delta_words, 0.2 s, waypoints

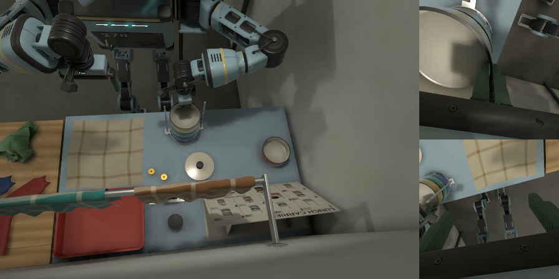R -267 708 429, 0 100 0, -100 0 -6, 110. L -11 970 531, 0 100 0, -18 0 98, 3. Base. Camera 1106, 9 93 36, 99 -10 0

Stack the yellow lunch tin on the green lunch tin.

R right 0 L down 4 tipaway 0 close 3
